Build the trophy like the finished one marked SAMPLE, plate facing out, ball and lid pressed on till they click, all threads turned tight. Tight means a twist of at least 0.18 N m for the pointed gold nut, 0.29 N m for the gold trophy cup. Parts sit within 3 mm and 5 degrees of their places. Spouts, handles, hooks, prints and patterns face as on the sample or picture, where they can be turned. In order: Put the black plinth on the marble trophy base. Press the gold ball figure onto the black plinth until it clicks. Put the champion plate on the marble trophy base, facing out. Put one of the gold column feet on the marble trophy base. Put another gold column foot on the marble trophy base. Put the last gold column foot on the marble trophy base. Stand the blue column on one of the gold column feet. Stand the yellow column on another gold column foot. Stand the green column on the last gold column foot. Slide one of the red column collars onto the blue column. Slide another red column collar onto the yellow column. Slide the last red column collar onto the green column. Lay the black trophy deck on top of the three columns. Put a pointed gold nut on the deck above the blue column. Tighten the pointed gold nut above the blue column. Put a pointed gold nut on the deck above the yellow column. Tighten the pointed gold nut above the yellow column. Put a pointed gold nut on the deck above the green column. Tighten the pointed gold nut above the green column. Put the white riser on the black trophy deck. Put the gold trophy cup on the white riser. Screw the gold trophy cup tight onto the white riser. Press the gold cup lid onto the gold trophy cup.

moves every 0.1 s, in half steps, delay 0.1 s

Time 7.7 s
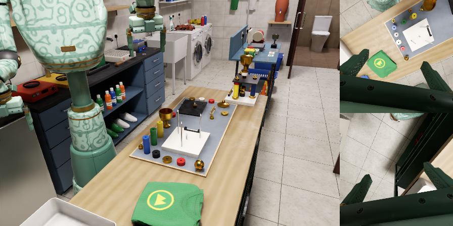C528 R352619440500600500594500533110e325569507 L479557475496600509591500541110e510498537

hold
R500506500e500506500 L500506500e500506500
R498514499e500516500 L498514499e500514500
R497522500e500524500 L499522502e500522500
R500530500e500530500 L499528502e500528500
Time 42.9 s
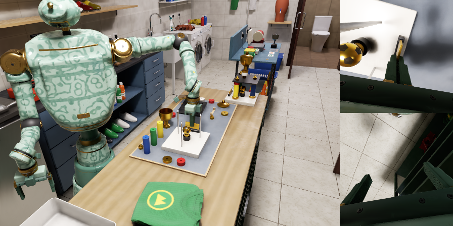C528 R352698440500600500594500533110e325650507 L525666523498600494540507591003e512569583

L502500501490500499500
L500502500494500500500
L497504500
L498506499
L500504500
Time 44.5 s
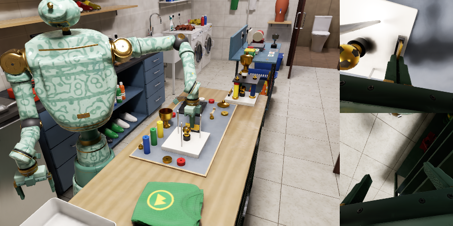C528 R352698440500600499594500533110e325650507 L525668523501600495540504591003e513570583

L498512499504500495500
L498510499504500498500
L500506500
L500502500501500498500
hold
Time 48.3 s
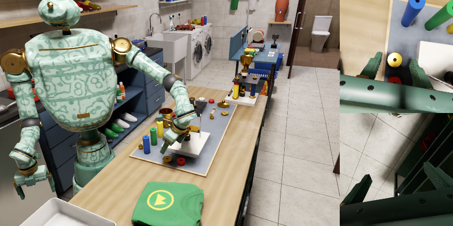C528 R352698440500600499594500533110e325650507 L492665469461589522549500587059e501610529

hold
hold
L500500503
hold
L500512503
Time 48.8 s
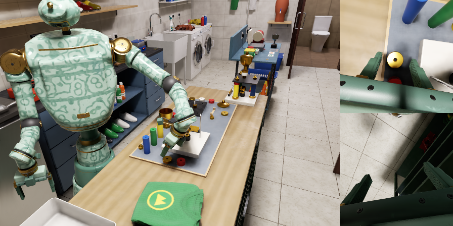C528 R352698440500600500594500533110e325650507 L492667470461590521549500587059e500611529

L500526503
L500538503
L502540501
L500536500
L500528500501500498500
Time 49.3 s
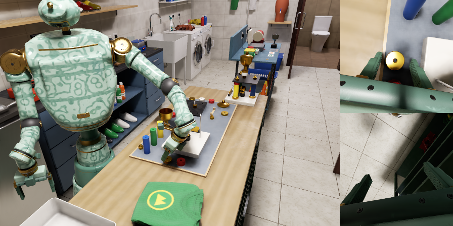C528 R352698440500600499594500533110e325650507 L492675470461590521549500587059e498614528

L499518502
hold
hold
L500498500500500500472
hold
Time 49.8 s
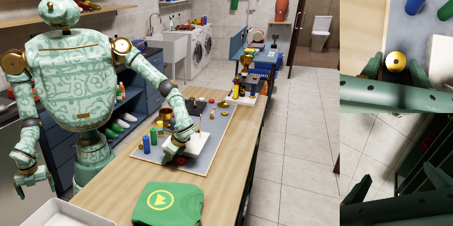C528 R352698440500600499594500533110e325650507 L492678470462590522549500587059e497615527

hold
hold
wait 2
L500480500
L500458500
L500430500
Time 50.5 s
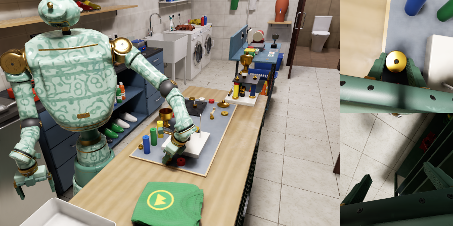C528 R352698440500600500594500533110e325650507 L492677470462590522549500587042e497615527

L499408502
L500392503
L502386504
L513388516e533444517
L528396532
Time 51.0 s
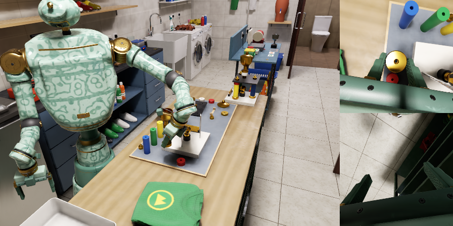C528 R352698440500600500594500533110e325650507 L493650470462590522549500587042e507600532

L547416553
L561438567
L561460567
L553476558
L533498536500500500500
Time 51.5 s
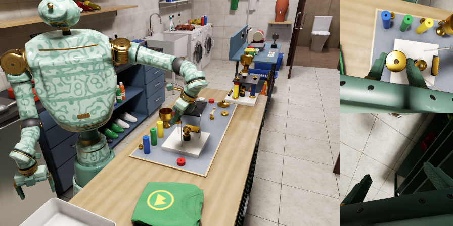C528 R352698440500600499594500533110e325651507 L506633485462590522549500587042e514589546

L514516517
L503514505
hold
hold
L500500500
L500504500
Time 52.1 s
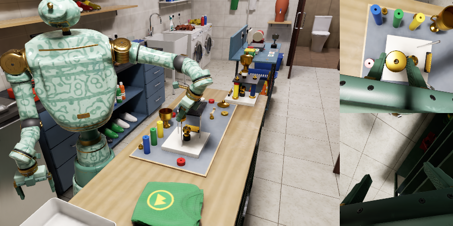C528 R352698440500600500594500533110e325651507 L509635489462590522549500587042e514589548

L500510500
L500510500
L500510500
L499508502
L499510502
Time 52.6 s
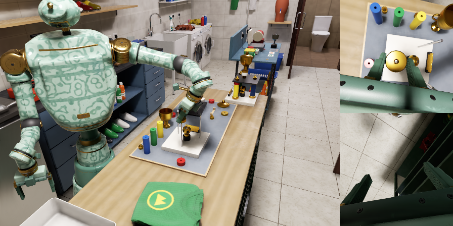C528 R352698440500600500594500533110e325651507 L509637488462590522549500587042e514591547

L502510501
L500510500
L500510500
L499510502
L499506502
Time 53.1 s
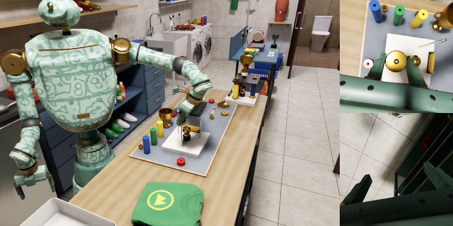C528 R352698440500600500594500533110e325651507 L509640488462590522549500587042e514592547

L500502500
L500500500
hold
hold
L499516502
L499536502
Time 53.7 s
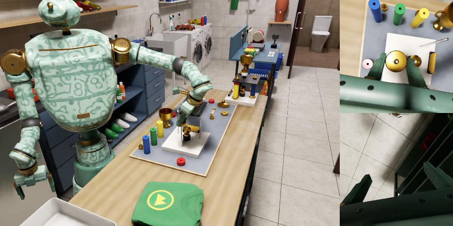C528 R352698440500600500594500533110e325651507 L509641488462590521549500587042e513593547

L500554500
L500562500
L502566501
L499568502
L499568502
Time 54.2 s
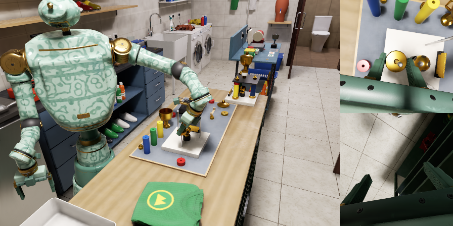C528 R352698440500600500594500533110e325651507 L509655489461590522549500587042e511599546

L500564500
L500550500
L500536500
L500524500
L499518502
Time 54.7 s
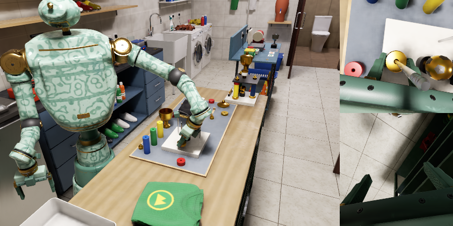C528 R352698440500600500594500533110e325651507 L509670489461590522549500587042e508606544

hold
L500502500
hold
hold
L500500500500500500500
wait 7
L500500500500500500512
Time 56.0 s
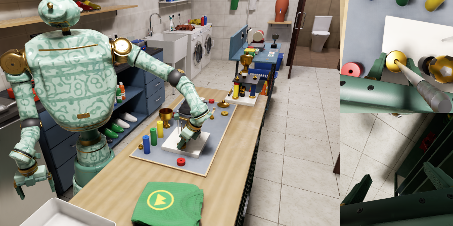C528 R352698440500600499594500533110e325651507 L509672489461590521549500587042e508607544

hold
hold
hold
L500494500
L500478500
L500456500
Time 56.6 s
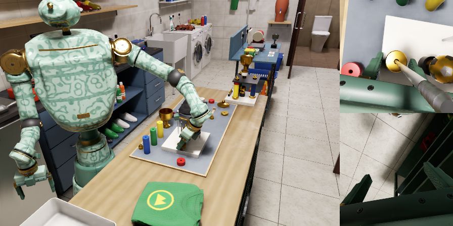C528 R352698440500600499594500533110e325651507 L509672489461590521549500587054e508607544

L500424500
L499398502
L499382502
L502380504502502501505
L513384519502508501500
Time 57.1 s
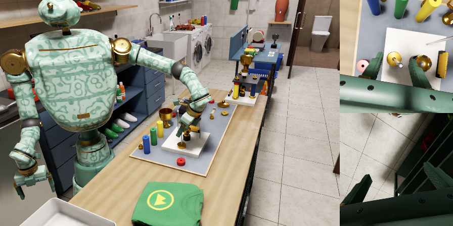C528 R352698440500600500594500533110e325651507 L509651489462590521549500587054e512596547

L527402539502518501500
L550444568502534501500e513448534
L567488591502548501500e510458547
L575516600502552501500e504478554
L575528600502552501500e500490555
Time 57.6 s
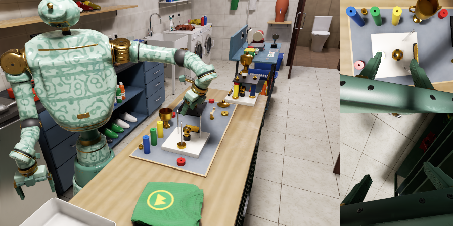C528 R352699440500600500594500533110e325651507 L521633504469590531571500570059e516582558

L575530600500552500500
L576530599501552498500
L577530597501552498500
L576530596500552500500
L576530596500552500500
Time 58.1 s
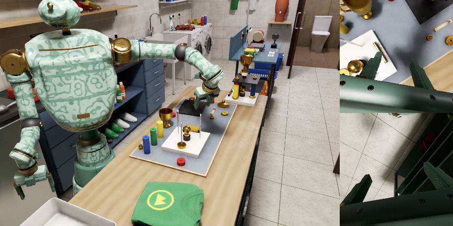C528 R352698440500600500594500533110e325651507 L539640528484590542594500535059e516579569

L576528596501552498500
L577528594500552497500
L576530593498552499500
L576530593500554500500
L577530592500554500500
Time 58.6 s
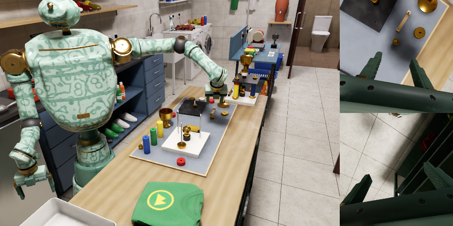C528 R352698440500600500594500533110e325651507 L561649556507590544599500484059e513571582

L577530592498552499500
L571534586498548499500
L555548565498538499500
L536558544500526497500
L517552520
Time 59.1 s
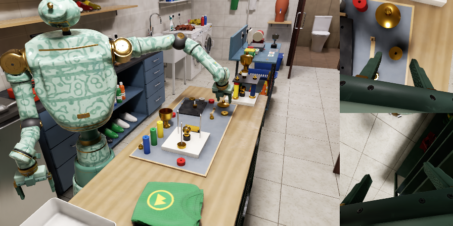C528 R352698440500600499594500533110e325651507 L578658576523590538585500447059e512569585

L505538504500504500500
L498520496
L498506499
hold
hold
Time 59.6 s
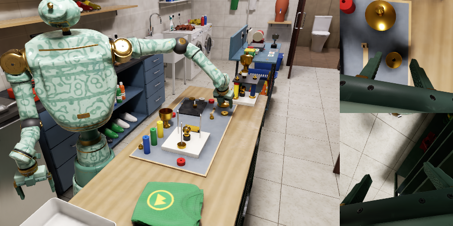C528 R352698440500600499594500533110e325651507 L580667579525590537582500443059e513574582

L497516500
L497530500
L498540499
L498540499
L498536499
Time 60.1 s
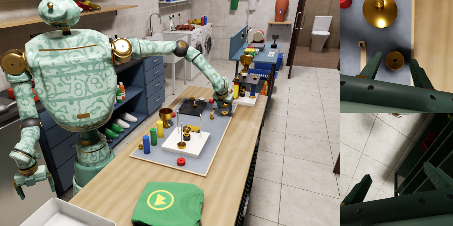C528 R352698440500600499594500533110e325651507 L580675579525590537582500443059e514579579

L499528502
L499514502
hold
hold
L500498500500500500471
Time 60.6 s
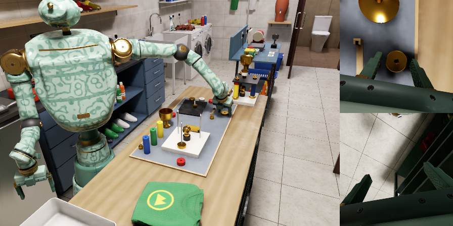C528 R352698440500600499594500533110e325651507 L580678579525590537582500443059e514582578

hold
hold
hold
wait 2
L498478499
L495454496498496499500
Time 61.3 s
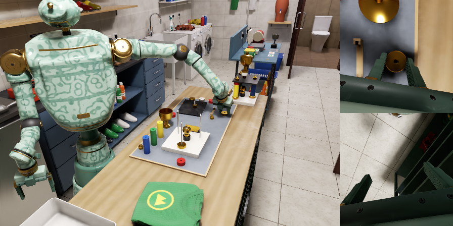C528 R352698440500600499594500533110e325651507 L580678579525590537582500443040e514582578

L479436488498476499500
L458430475500456500500
L445442463500442503500
L438460458500434503500
L435472456500430500500
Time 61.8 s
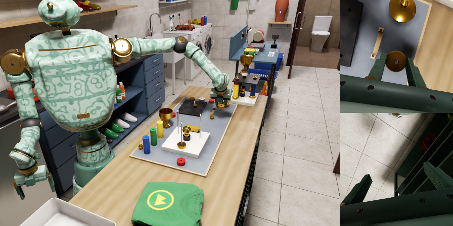C528 R352698440500600499594500533110e325651507 L571663572512590542596500473040e513573582

L434474454500430500500
L434472454500432503500
L434472451500432503500
L435472450499430502500
L435472450499430502500
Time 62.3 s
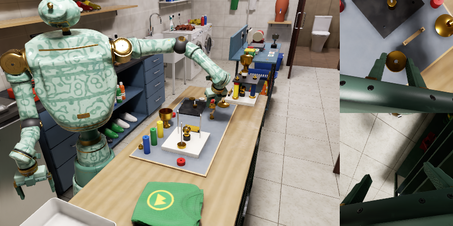C528 R352698440500600499594500533110e325651507 L554655560486590542594499534040e513573581

L435470450499432502500
L436470448500432503500
L437472447500430503500
L439472448499430502500
L437472447499430502500
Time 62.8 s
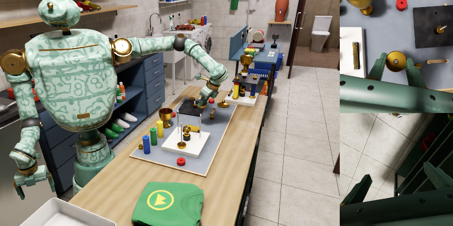C528 R352698440500600500594500533110e325651507 L536647546463590523551500586040e512569583

L439470445499430502500e489478525
L442470445499430502500
L442470445499430502500
L442470445499430502500
L443470446499430502500
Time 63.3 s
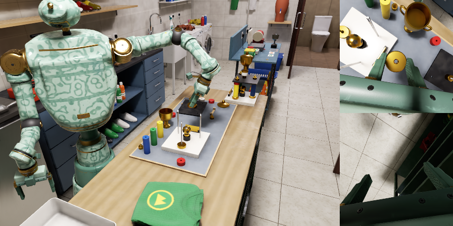C528 R352698440500600500594500533110e325651507 L521639531456590496491500600040e509561590

L444470445499430502500
L447470445499432502500
L452474451499438502500e482474521
L458482459497446500500e484480518
L474500472497464500500
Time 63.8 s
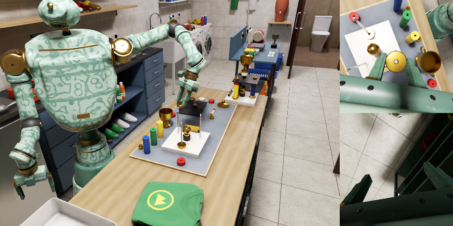C528 R352698440500600500594500533110e325651507 L509633520464590475442500581040e505554595

L486514486499482502500
L495516493500492500500
hold
L499500502500500500500
L499498502
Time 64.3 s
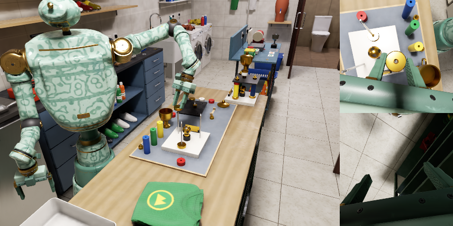C528 R352698440500600500594500533110e325650507 L506635516468590470432500573040e504553595

hold
hold
hold
L499500502
L499506502
L499508502
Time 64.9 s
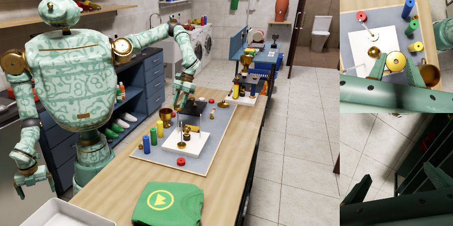C528 R352698440500600499594500533110e325650507 L506635517468590470432500573040e504553595

L499510502
L499510502
L500510500
L498508499
L498510499
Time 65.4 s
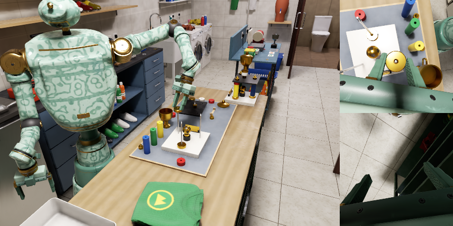C528 R352698440500600499594500533110e325650507 L506638517468590470432500573040e505554595

L500510500
L500508500
L500506500
hold
hold
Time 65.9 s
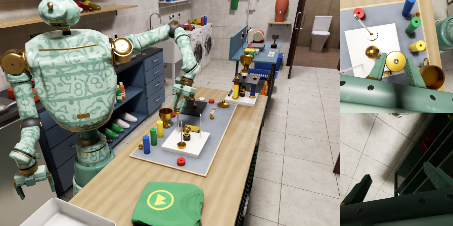C528 R352698440500600499594500533110e325650507 L506640517467590470432500573040e506555594

hold
L499516502
L499536502
L500552500
L500562500
